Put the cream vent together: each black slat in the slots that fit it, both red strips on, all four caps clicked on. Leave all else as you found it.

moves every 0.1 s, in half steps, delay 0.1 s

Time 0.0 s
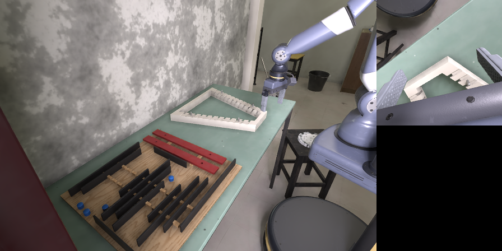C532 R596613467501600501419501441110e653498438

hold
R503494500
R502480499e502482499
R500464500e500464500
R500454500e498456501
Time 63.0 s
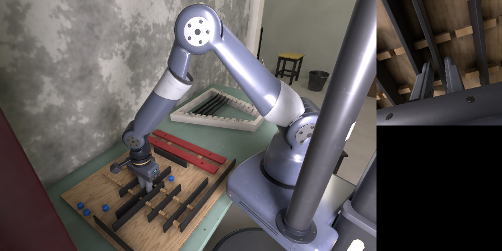C532 R466648381500600500420500560020e511517378

R500498500500500500480
hold
hold
hold
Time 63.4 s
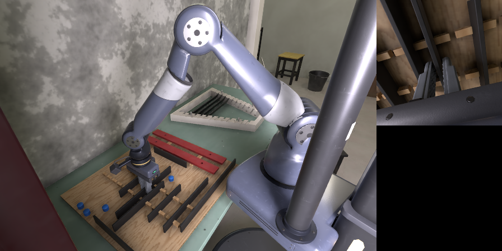C532 R466648381500600500420500560009e511517378

hold
hold
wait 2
R503482500
R503464500
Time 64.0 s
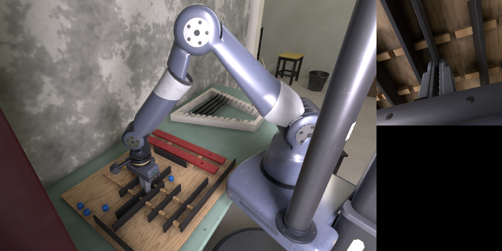C532 R466648381500600500420500560005e511517378

R504444502
R507434505
R516432520501500502500
R527440540502500503500
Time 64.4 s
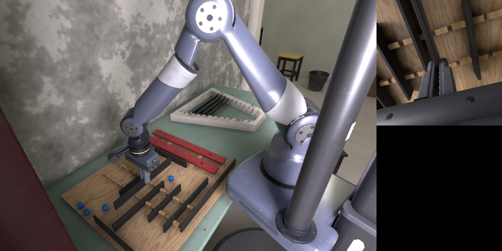C532 R467635381500600501420500560005e517510378

R540454560504500505500
R551470574504500505500
R556484583505500506500
R558492589507500505500
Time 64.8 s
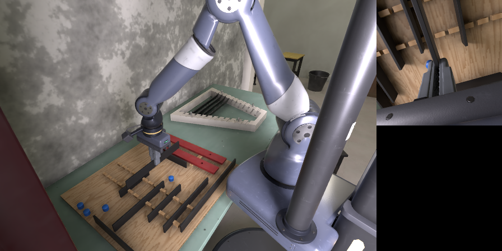C532 R476627395496600503420496559005e528502383

R562498591507500505500
R562500591505500506500
R562498591505500506500
R561498592508500507500
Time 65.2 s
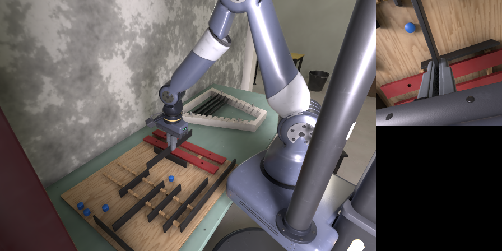C532 R489626415492599506420490559005e537498392

R561498592508500507500
R561498592507500505500
R564498593507500505500
R562500591505498506500
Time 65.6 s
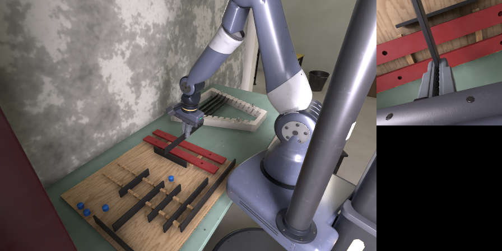C532 R502626435487599510420483558005e545496400

R561498592505498506500
R562498594507500505500
R561498592508500507500
R561498592508500507500
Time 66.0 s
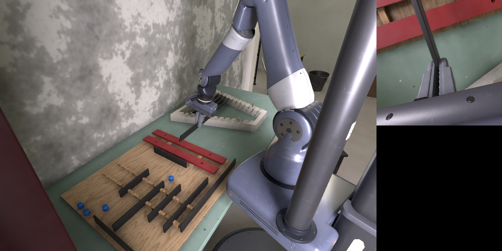C532 R515626454482597514421478557005e552497409

R562498591507500505500
R562498591505500506500
R561496592505500506500
R561496592507500505500
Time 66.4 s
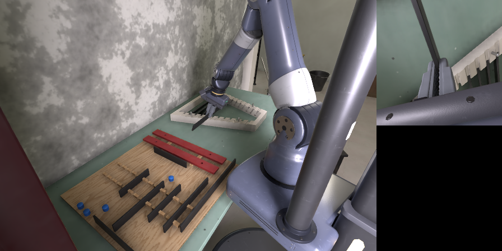C532 R528626474477596517422472556005e560499419

R561498589507500505500
R562498591507500505500
R562498591505500506500
R561496589505500506500
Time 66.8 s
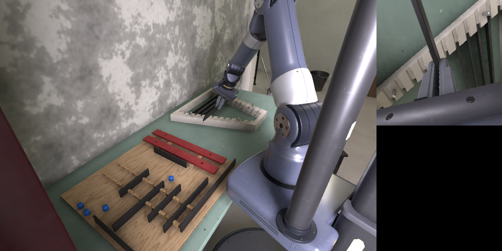C532 R541626494474594521423466555005e567504428

R557500588507500505500
R553504586507500505500
R546512581505500506500
R539520574505500506500
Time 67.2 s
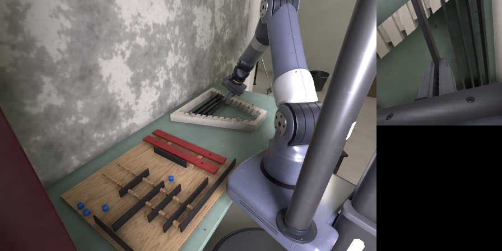C532 R553627513470592524425461553005e575511438

R519534559505500503500
R501542540
R492540522
R490530510
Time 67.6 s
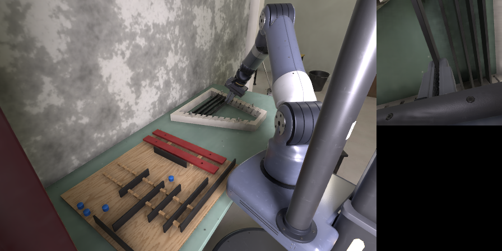C532 R556635525468591526426459552005e578521447

R492514503
R497504500
hold
hold
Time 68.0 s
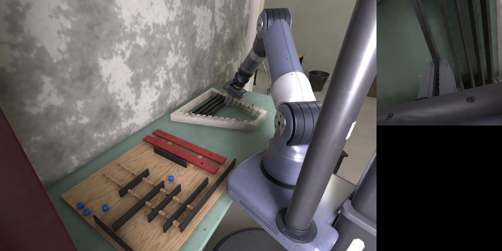C532 R555638526468591526426458552005e577525450

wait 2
R500496497
hold
R500498497
hold
R500498497
hold
R499500498
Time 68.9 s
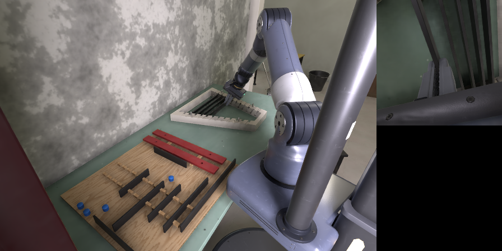C532 R555638526468591526426458552005e577525449

R496506498501498502500
R494512499
R496512501
R496510501
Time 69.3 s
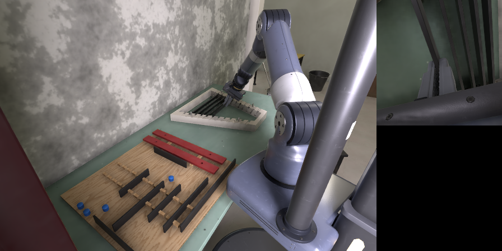C532 R554640526467591526425458552005e577526450

R494506499
R496506498
R496508501
R496512501
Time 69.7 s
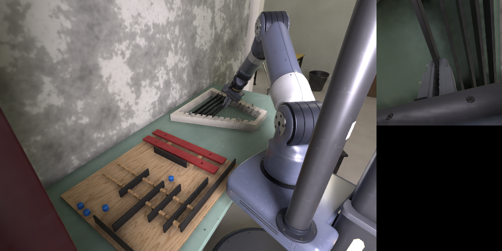C532 R553642526467591526426458552005e576527451

R494514502498500501500
R494516505497498502500
R492520506
R492518503498498501500
